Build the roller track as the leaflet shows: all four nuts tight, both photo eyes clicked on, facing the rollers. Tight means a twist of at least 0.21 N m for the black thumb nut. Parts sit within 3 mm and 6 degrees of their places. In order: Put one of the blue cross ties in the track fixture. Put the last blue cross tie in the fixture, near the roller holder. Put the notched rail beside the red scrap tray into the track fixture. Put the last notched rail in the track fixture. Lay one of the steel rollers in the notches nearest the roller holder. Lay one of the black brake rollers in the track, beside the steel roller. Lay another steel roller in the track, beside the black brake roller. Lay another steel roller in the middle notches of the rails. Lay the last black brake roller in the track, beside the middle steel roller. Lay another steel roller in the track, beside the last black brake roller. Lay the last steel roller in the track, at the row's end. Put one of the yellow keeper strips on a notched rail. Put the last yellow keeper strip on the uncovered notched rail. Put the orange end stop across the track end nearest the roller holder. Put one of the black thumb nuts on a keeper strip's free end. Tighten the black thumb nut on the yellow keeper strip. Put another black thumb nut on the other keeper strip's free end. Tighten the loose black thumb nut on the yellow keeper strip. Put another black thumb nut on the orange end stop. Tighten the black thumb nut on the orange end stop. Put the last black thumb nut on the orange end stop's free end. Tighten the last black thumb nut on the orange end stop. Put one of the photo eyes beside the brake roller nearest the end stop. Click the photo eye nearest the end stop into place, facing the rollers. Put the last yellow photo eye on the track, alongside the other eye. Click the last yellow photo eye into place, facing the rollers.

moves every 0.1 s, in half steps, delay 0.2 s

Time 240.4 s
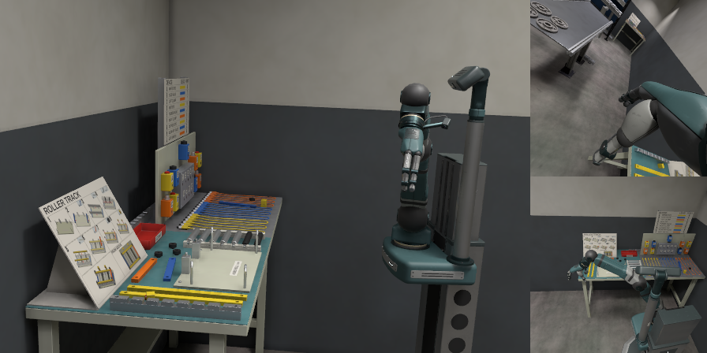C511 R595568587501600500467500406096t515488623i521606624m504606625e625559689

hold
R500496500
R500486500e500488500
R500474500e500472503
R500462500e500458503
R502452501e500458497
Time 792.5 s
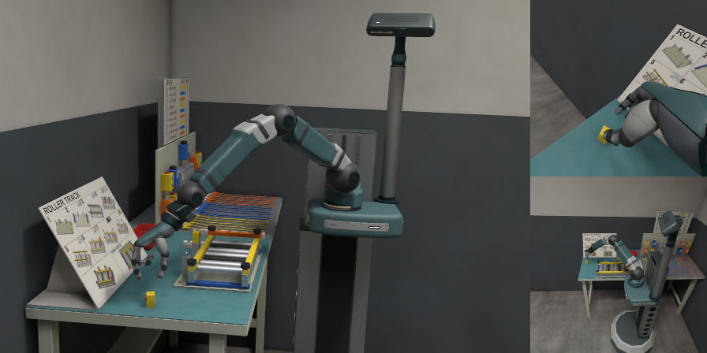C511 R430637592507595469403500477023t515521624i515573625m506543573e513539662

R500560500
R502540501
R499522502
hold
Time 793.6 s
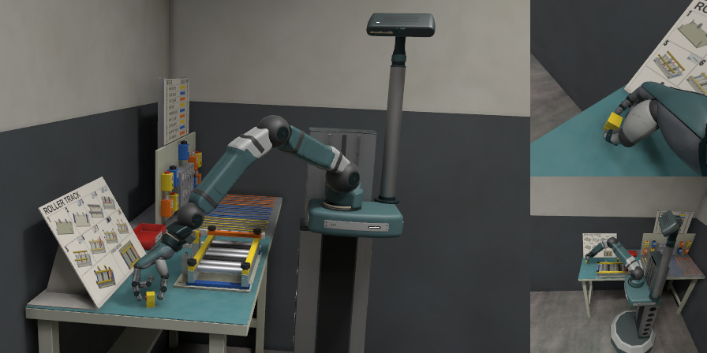C511 R430652592507595469403500477023t515521624i515573625m506543573e509548659

Rt500504500i500495500
Ri500495500
Rt500504500i500495500
Rt500504500
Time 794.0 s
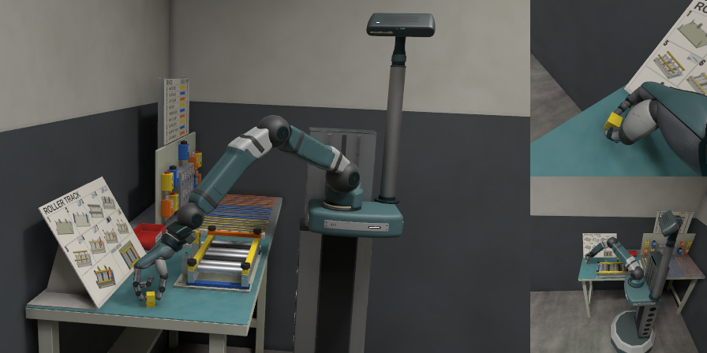C511 R430652592507595469403500477015t515526624i515567626m506543573e509548659

Rt500502500i500496499
Rt500508498i501490497m500500498
Rt501514496i502485495m500500497
Rt501515495i502485495m500500497
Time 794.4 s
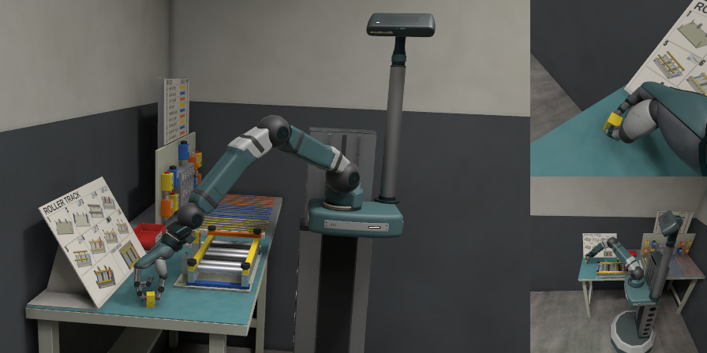C511 R430652592507595469403500477011t515528625i515564626m506543574e509548659

Rt501516495i502484495m500500497
Rm500500497
Ri503484495m500500497
Rm500500497
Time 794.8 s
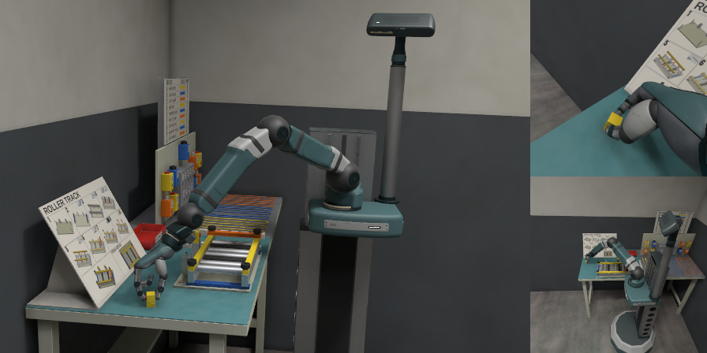C511 R430652592507595469403500477010t515529624i515563625m506543570e509548659

hold
Rm500500497
hold
R500498500
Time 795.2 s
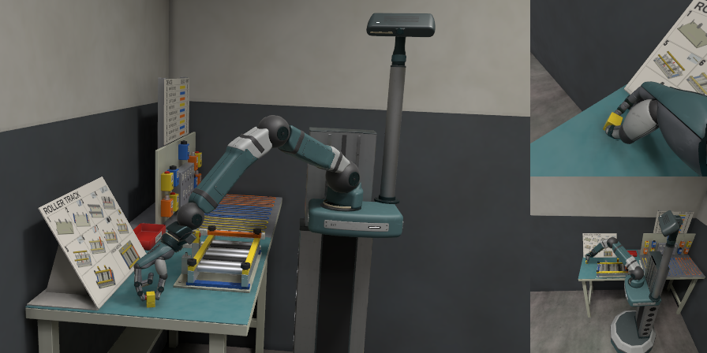C511 R430652592507595469403500477010t515529624i516563625m506544566e509548659

R500492500m500501498
R500480500
R500464500
R500442500
R500416500
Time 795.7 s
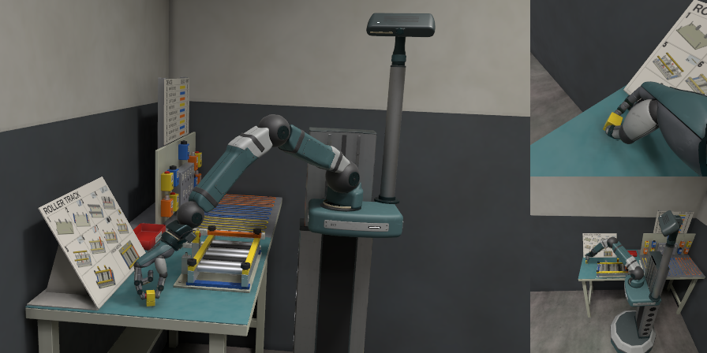C511 R430650592507595469403500477010t515529624i516563625m506544563e509547659

R502402507
R506404515
R511422532500502500500
R516442551500506500500
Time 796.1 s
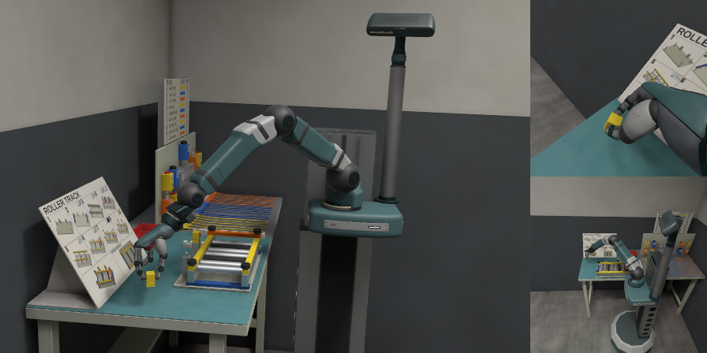C511 R430635592507595469403500477010t515529624i516563625m506545563e513538662

R521466573501508498500
R526484592501510498500
R529496605501512498500
R529500608500514500500
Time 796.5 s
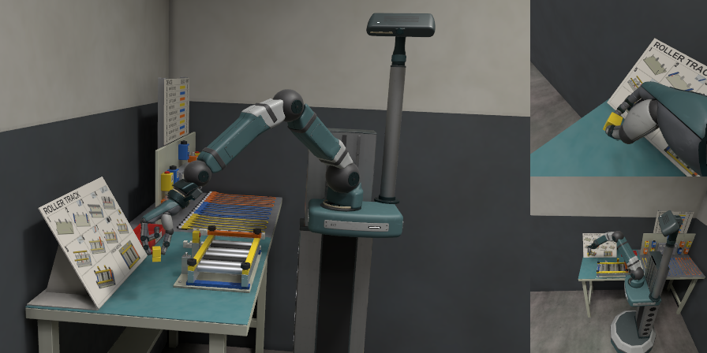C511 R433622602506595469402499480010t515529624i516563625m506545563e519527670

R529500608500514500500
R531500609501516498500
R529502611501516498500
R528502609501516498500t503515496
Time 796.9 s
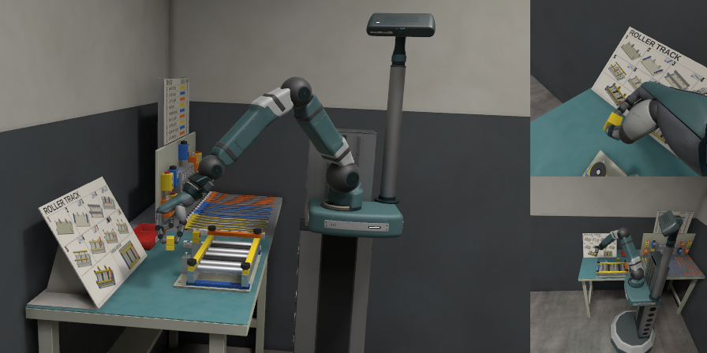C511 R439622623502595468401499490010t515529624i516563625m506545563e526518680

R523514593501514498500
R517534565501512498500
R508548537
R501544518
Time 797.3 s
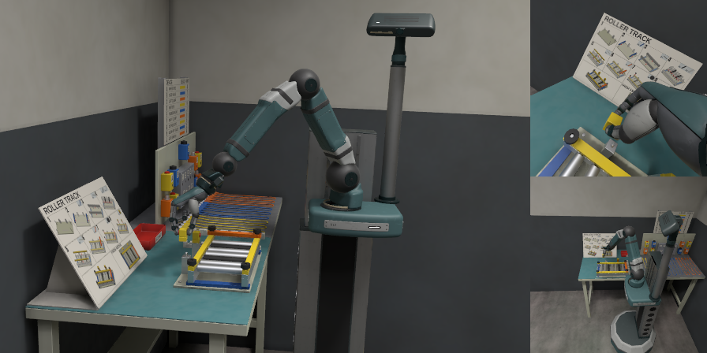C511 R445623644499595468400500501010t516529624i516563625m506545563e532512688

R499530507
R500514503
hold
hold
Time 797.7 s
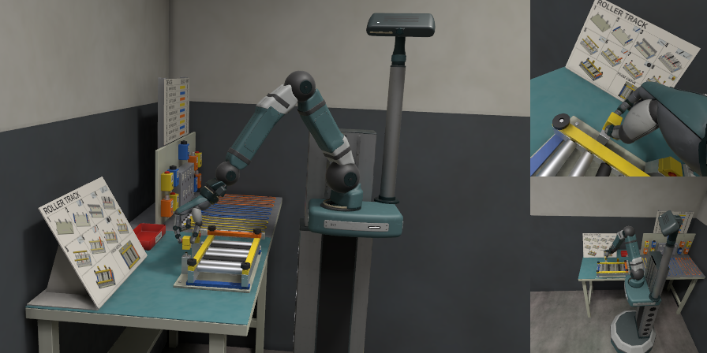C511 R446631649499595468400500504010t516529624i516563625m506545563e528514688

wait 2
R500502500
R499506502500502500500
R499512502498502499500
R499514502498502499500
